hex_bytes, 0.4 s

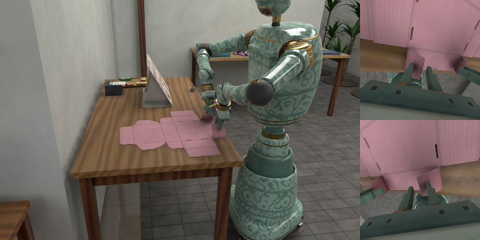R 162 580 1444, 7 94 -34, -18 34 92, 32. L 193 581 1286, -7 94 33, -17 -33 93, 32. Base. Camera 641, 0 40 92, 100 -1 0

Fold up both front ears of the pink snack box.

80276E9D8800800800B618018929DE800800800B5A800800800
